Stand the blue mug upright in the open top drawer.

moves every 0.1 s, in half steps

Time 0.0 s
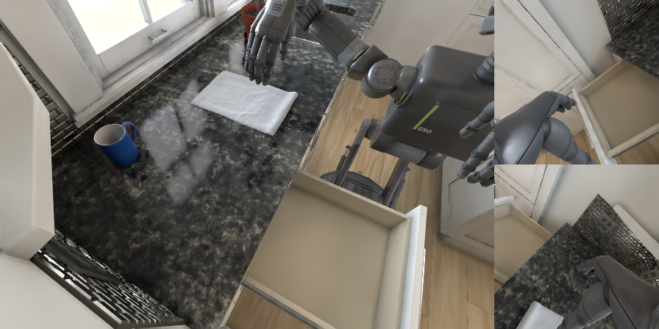C555 R522578374500600500454500411096t515488623i521606624m504606625r487607622l472604602e552576454 L609581314500600500546500589096t515512623i521394624m504394625r487393622l472396602e686546292

R502498498 L502498500
R500498500
R494498500498504498500
R482500501494512496500
R468504502488518493500
R452510505484526491500e488532501
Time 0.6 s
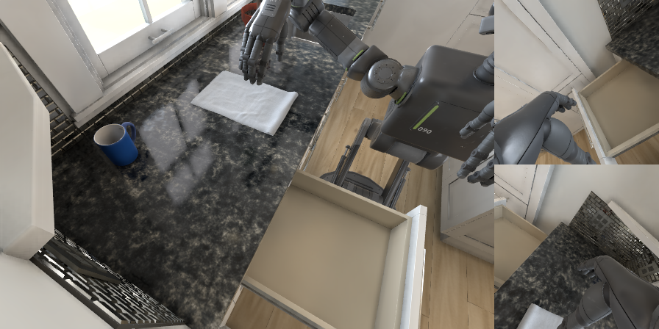C555 R518578374503600496448498415096t515488623i521606624m504606625r487607622l472604602e552577454 L609581314500600500546500589096t515512623i521394624m504394625r487393622l472396602e686546293

R438514504481532489500e484538499
R426518504479538487500e482540495 L502500498
R416524503477542485500e480542493
R408530501475548483500e479544489
R402536498475550481500e477544485
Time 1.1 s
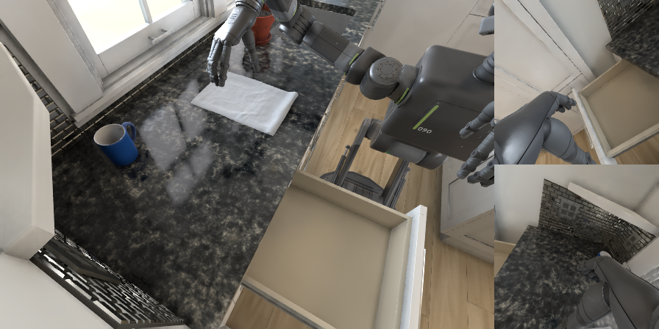C555 R498584374511596474421492439096t515488623i521606624m504606625r487607622l472604602e547588453 L609581314500600500546500589096t515512623i521394624m504394625r487393622l472396602e687546292

R396544496475552481500e473544476
R394546490477552483500e474542472
R397548486479552485500e470536466
R397544482481554487500e468532460
R401538480482552491500e472522460
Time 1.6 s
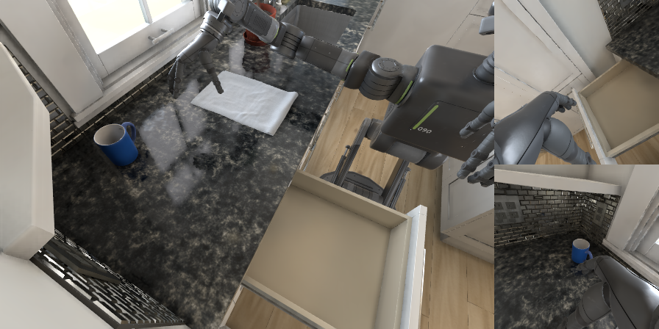C555 R470596371508586450402498482096t515488623i521606624m504606625r487607622l472604602e540598445 L609581314500600500546500589096t515512623i521394624m504394625r487393622l472396602e687546292

R407534477484548493500e472514456
R411524477486546499500e474506456
R417514479488546503500
R427500484490542507500
R435488486489538509500e480496457
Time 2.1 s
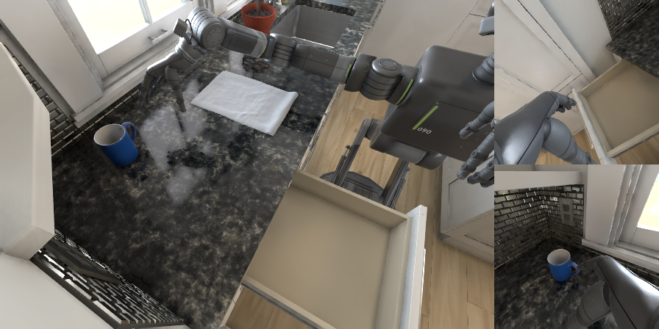C555 R447601365487579440402500522096t515488623i521606624m504606625r487607622l472604602e533600433 L609581314500600500546500589096t515512623i521394624m504394625r487393622l472396602e687546292

R442480493491534512500e488480465 Le496498502
R448472497493530514500e492476469
R452462503493528518500e491474473 Le498502502
R460460504495524516500e493478476
R474468507495518512500e499484482
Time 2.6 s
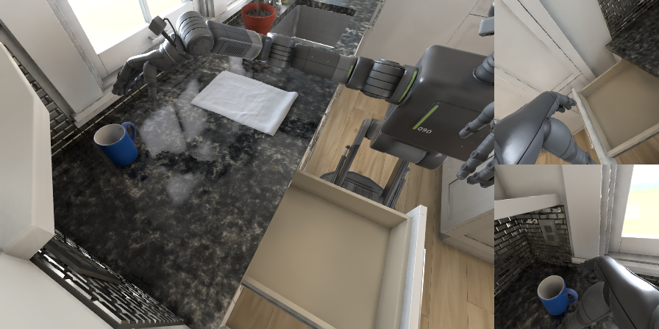C555 R433595364463572441411492545096t515488623i521606624m504606625r487607622l472604602e530595425 L609582314500600500546500589096t515512623i521394624m504394625r487393622l472396602e687546292

R482472503497514510500e499486486
R490480505498510508500
R498488502
R502494502500502502500
hold
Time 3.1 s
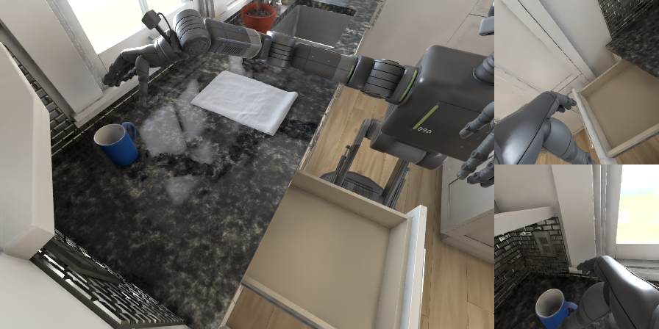C555 R429591365455569443415488552096t515488623i521606624m504606625r487607622l472604602e530593423 L609581314500600500546500589096t515512623i521394624m504394625r487393622l472396602e687546293

hold
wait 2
R504494500
R506492500
hold
hold
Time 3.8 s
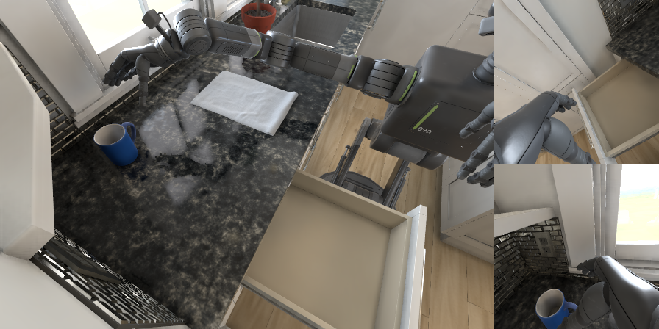C555 R429590365455569443415488552096t515488623i521606624m504606625r487607622l472604602e530593423 L609581314500600500546500589096t515512623i521394624m504394625r487393622l472396602e687546293

hold
R494514492
R487534481
R480550471
R474554466
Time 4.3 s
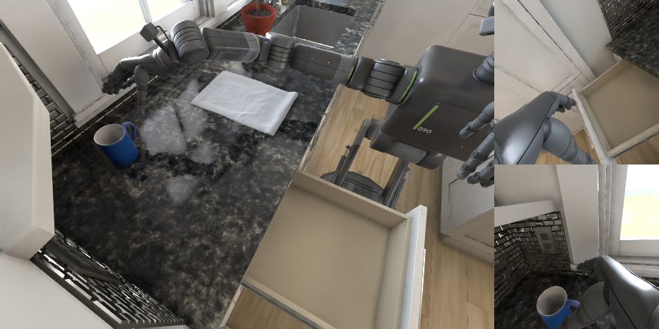C555 R427597362455569443415488552096t515488623i521606624m504606625r487607622l472604602e529593421 L609581314500600500546500589096t515512623i521394624m504394625r487393622l472396602e687546293

R472554462
R472554462498500502500
R472554460
R472550460e491498439
R476538465
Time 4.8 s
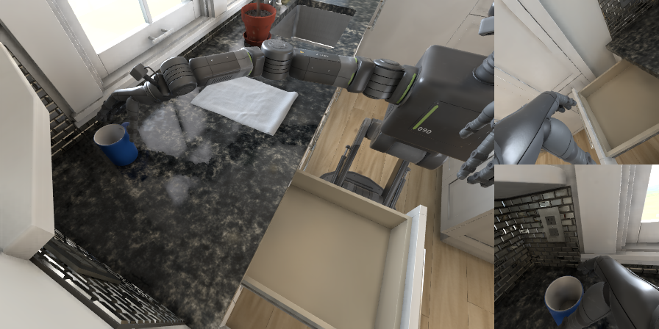C555 R418612351455569443415488552096t515488623i521606624m504606625r487607622l472604602e527594409 L609581314500600500546500589096t515512623i521394624m504394625r487393622l472396602e687546293

R483524475
R493514488
hold
hold
hold
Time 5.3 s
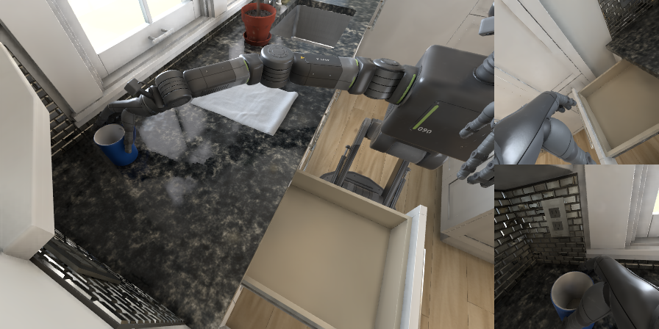C555 R415616348455568443415488552096t515488623i521606624m504606625r487607622l472604602e527594402 L609581314500600500546500589096t515512623i521394624m504394625r487393622l472396602e687546293

Rt500502501i500498501m500497500r500497500l500498501
Rt500508501i500492501m500492500r500492500l500494503
Rt500511501i500489501m500488500r500488500l500492504
Rt500512500i500487500m500488500r500488500
Rt500512500i500489500m500488500r500488500l501495502
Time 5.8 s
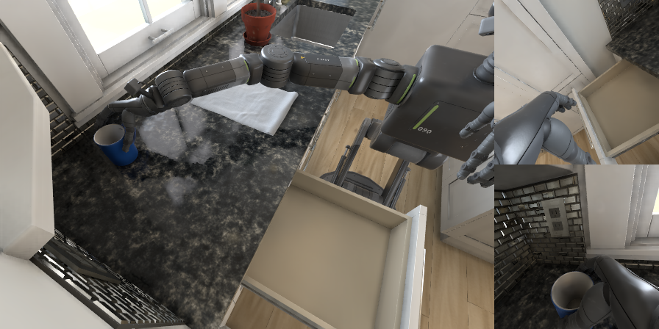C555 R415616347455568443415488552081t515498624i521594625m504595625r488595622l472597606e527594402 L609581314500600500546500589096t515512623i521394624m504394625r487393622l472396602e687546293

Rt500499500i500488500m500488500r500488500l501493503
Rt500503500i500499500m500497500r500494500l500492503
Rt501523500i500492500m500499500l500494502
Rt502544495i499486499m500497499r500501500
Rt504554489i499476498m500490498
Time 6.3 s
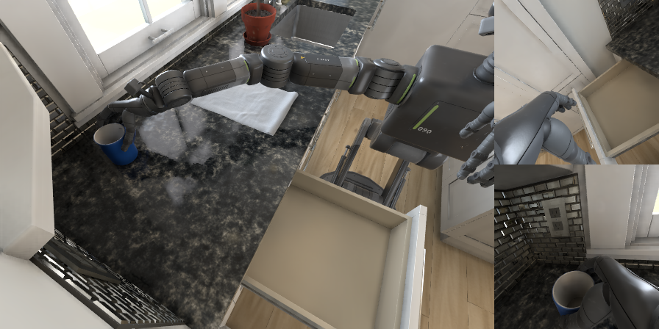C555 R415616347455569443415488552072t515503624i521590625m504590625r487586622l472588609e527594402 L609581314500600500546500589096t515512623i521394624m504394625r487393622l472396602e687546293

Rt504550489i499473498m500487498r500493499
Ri499470497m501483498l500498500
hold
Rt503549488r501492500
hold
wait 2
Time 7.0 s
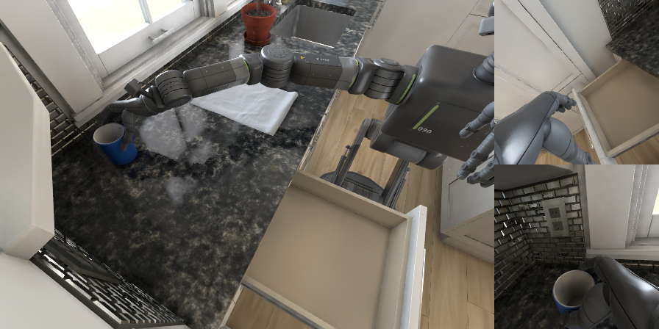C555 R415616347455569443415488552071t516505624i521590625m504590625r487586622l472586609e527594402 L609581314500600500546500589096t515512623i521394624m504394625r487393622l472396602e687546293

R508474498
R516454495
R541446480
R568454470
R590470459500496500500
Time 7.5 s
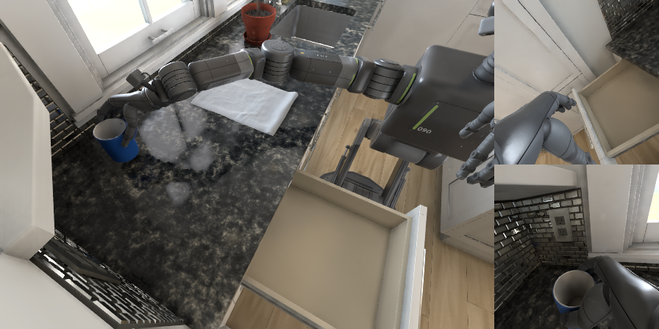C555 R422608344455569443415488552071t516505624i521590625m504590625r487586622l472586609e527592407 L609581314500600500546500589096t515512623i521394624m504394625r487393622l472396602e687546293

R599484454500494500500
R603494450500490500500t502549488
R605496448500486500500e504502530 Le494502502
R607498448500484498500
R605498450500484498500
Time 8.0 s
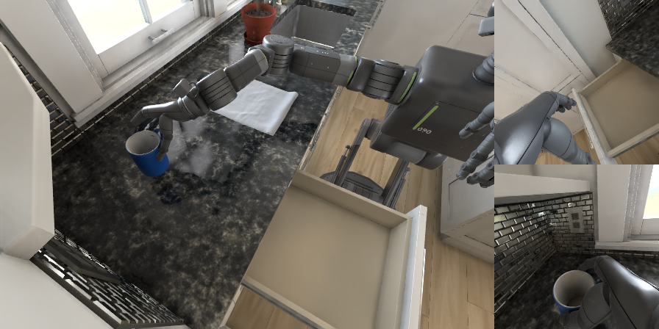C555 R448606331460568439411487544071t515504624i520590625m504590625r487586622l472586609e528593417 L609582314500600500546500589096t515512623i521394624m504394625r487393622l472396602e687546292

R607496448500484500500
R605498450500484500500
R605496448500484498500
R605498448500484498500e497492490
R607496448500484500500e499488486
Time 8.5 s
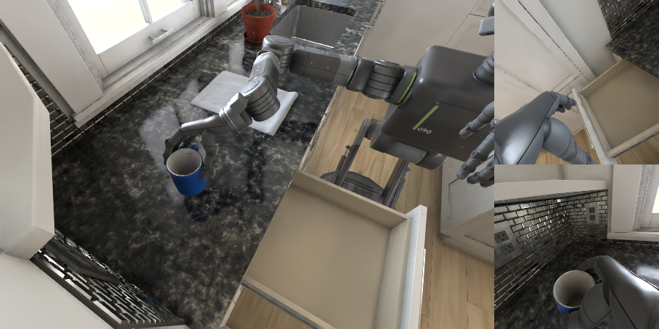C555 R475606318468568434406488532071t515504624i520590625m504590625r487586622l472586609e528594417 L609581314500600500546500589096t515512623i521394624m504394625r487393622l472396602e687546293

R607496450500484500500e497488480
R605498450502484500500e499490474
R605496448500484500500e498486466
R603494448500484498500e500480462
R603496450500484498500
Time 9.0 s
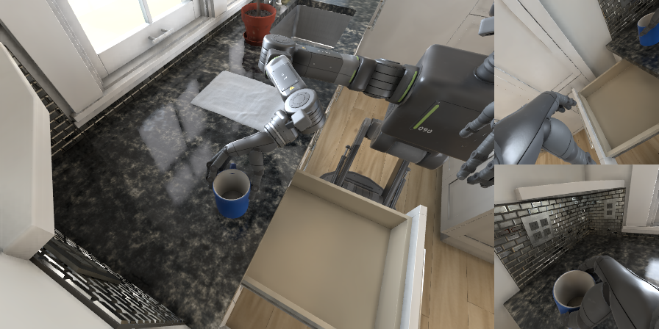C555 R502606304478569431403488519071t515504624i521590625m504590625r487586622l472586609e528590410 L609581313500600500546500589096t515512623i521394624m504394625r487393622l472396602e687546293

R603496450500484500500
R607496448500484500500
R605496450500484500500e505476440
R603498450500486500500e508472436
R601504450500486500500
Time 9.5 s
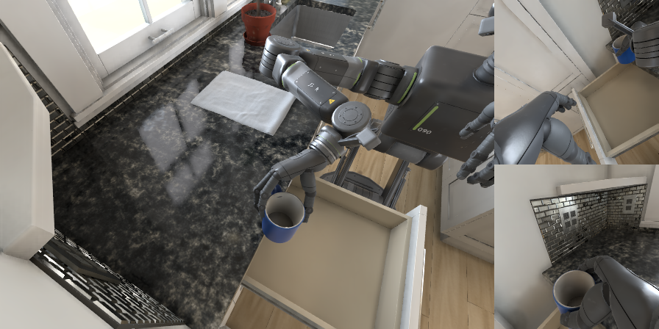C555 R528607291487569428401488506071t515504624i520590625m504590625r487586622l472586609e528584395 L609581314500600500546500589096t515512623i521394624m504394625r487393622l472396602e686546293

R601514452500484500500
R597532453502484500500t501549488i500471497m501485498e512498431
R591546455500484500500e514504433
R578566462500486500500e514516437
R566582470500488500500e511526445
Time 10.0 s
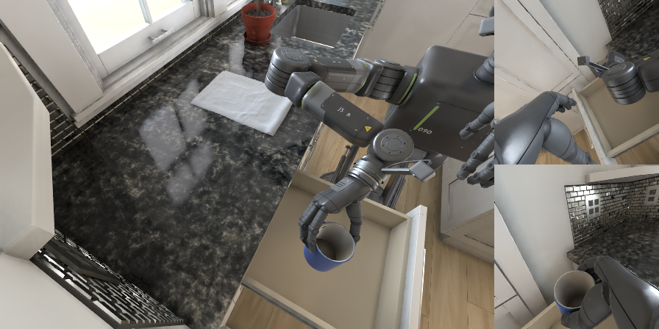C555 R552617279497569428401488493071t513504624i521590625m504590625r488586622l472586609e532584377 L609581313500600500546500589096t515512623i521394624m504394625r487393622l472396602e686546293

R549596479500492500500e511540449
R537602486500494500500e508548458
R524608493t505549488e504566468
R514600497e501586482
R506582500e500586494
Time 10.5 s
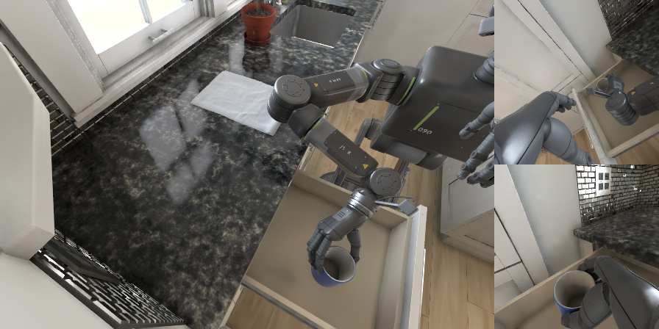C555 R560644275500569428401488488071t514504624i521590625m504590625r488586622l472586609e533599368 L609582314500600500546500589096t515512623i521394624m504394625r487393622l472396602e686546293

R502554502e500566504
R502526502
R502506502
hold
hold
hold
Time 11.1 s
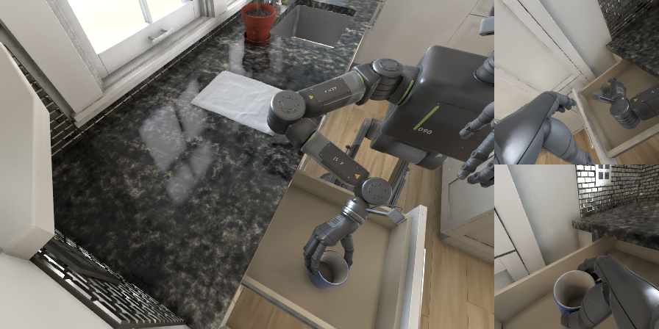C555 R561652275500569428401488489071t514504624i521590625m504590625r488586622l472586609e533608368 L609581314500600500546500589096t515512623i521394624m504394625r487393622l472396602e686546293

Rt505549488m500485498
hold
R500496502
hold
hold
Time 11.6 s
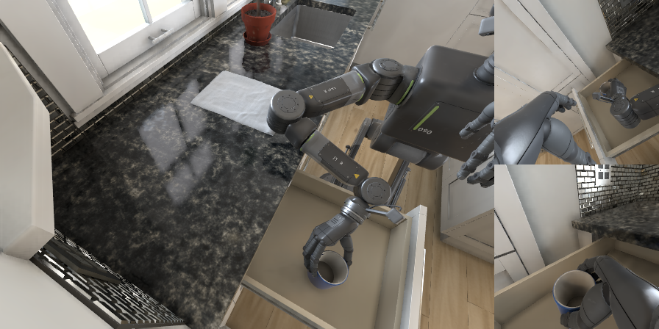C555 R560652275500569428401488489071t515504624i521590625m504590625r488586622l472586609e533608368 L609581314500600500546500589096t515512623i521394624m504394625r487393622l472396602e686546293

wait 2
R504500500
R504504500
R502508502
R502508502
R502508502
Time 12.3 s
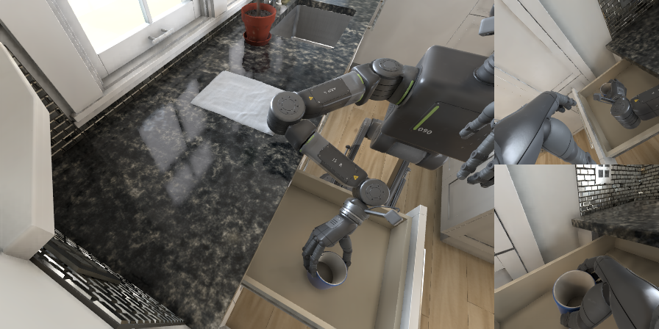C555 R560654275500569428401488489071t515504624i521590625m504590625r488586622l472586609e533609368 L609581314500600500546500589096t515512623i521394624m504394625r487393622l472396602e686546293

R504508500t505549488e502518500
R502508500e502524504
R502508502e502524504
R502496502e500498498
hold
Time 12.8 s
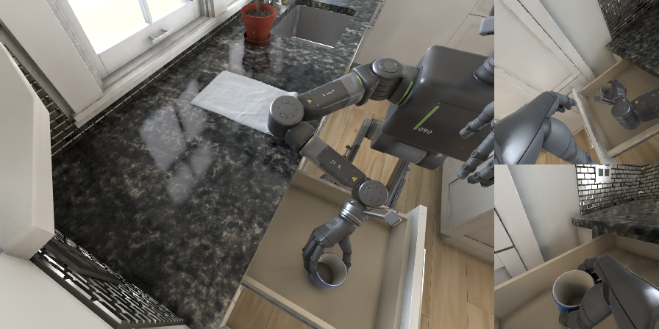C555 R560656275500569427401488488071t518504624i521590625m504590625r488585622l472586609e534613368 L609581314500600500546500589096t515512623i521394624m504394625r487393622l472396602e686546293

hold
hold
Rt501549489m500485499
hold
Rt500538494i499478499m500489499r500494500
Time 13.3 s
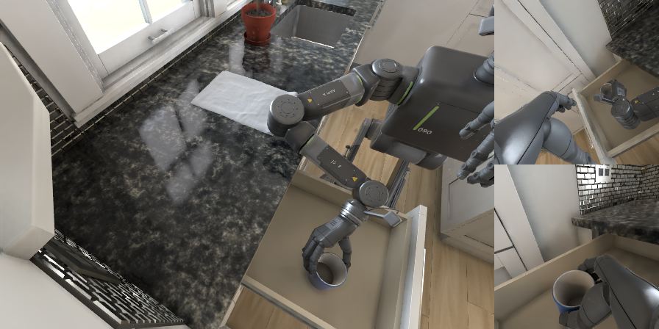C555 R560656275500569428401488489071t517504624i521590625m504590625r488585622l472586609e533612368 L609581314500600500546500589096t515512623i521394624m504394625r487393622l472396602e686546293

Rt500513500i500493501m500496500r500498500
Rt501500500i500501500m500501500r500501500
Rt500499500i500501500m500502500r500502500l500502500
Rt500499500i500502500m500502500r500502500l500501500
Rt500499500i500502500m500503500r500503500l500502500
Rt500496500i500505500m500505500r500506500l500506498
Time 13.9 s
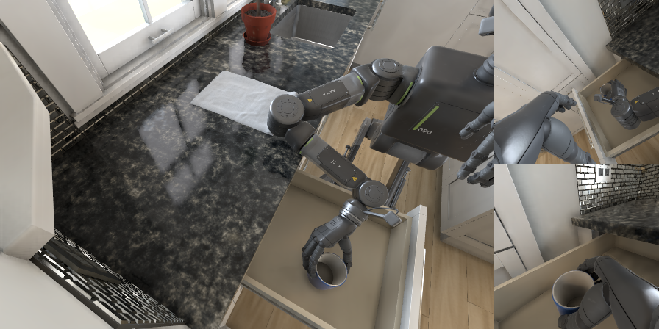C555 R560656275500569428401488489078t517500624i521593625m504593625r487588622l472588609e533612368 L609581314500600500546500589096t515512623i521394624m504394625r487393622l472396602e686546293

Rt499491499i500509500m500510500r500511500l500511496
Rt498488499i500512499m500513500r500514500l500513494
Rt498490499r500514500l500512495
Rt499496499l500506497
Rl500502499
